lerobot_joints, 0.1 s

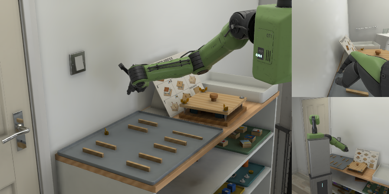R joints -2 55 92 -113 156, 329 -642 170, 20 -63 -75, -89 -43 12, 7, tips 15 31 124, 15 62 125, 7 44 74, -10 40 66. Torso joints 818. Base. Camera 1079 1103 766, -40 -86 -31, -90 43 -2
{"j1.pos": -1.9, "j2.pos": 55.0, "j3.pos": 92.0, "j4.pos": -113.0, "j5.pos": 156.1, "grip.pos": 7, "thumb_x.pos": 14.8, "thumb_y.pos": 31.0, "thumb_z.pos": 124.3, "index_x.pos": 15.3, "index_y.pos": 62.0, "index_z.pos": 125.3, "middle_x.pos": 6.6, "middle_y.pos": 43.6, "middle_z.pos": 73.9, "ring_x.pos": -9.9, "ring_y.pos": 40.4, "ring_z.pos": 66.1, "t1.pos": 817.6, "forward.pos": 0.0, "left.pos": 0.0, "turn_left.pos": 0.0}

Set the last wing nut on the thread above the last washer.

{"j1.pos": -1.6, "j2.pos": 55.4, "j3.pos": 92.5, "j4.pos": -113.9, "j5.pos": 155.7, "grip.pos": 7, "thumb_x.pos": 14.6, "thumb_y.pos": 31.4, "thumb_z.pos": 123.9, "index_x.pos": 14.9, "index_y.pos": 62.5, "index_z.pos": 125.3, "middle_x.pos": 6.5, "middle_y.pos": 43.9, "middle_z.pos": 73.4, "ring_x.pos": -9.9, "ring_y.pos": 40.4, "ring_z.pos": 66.5, "t1.pos": 789.6, "forward.pos": 0.0, "left.pos": 0.0, "turn_left.pos": 0.0}
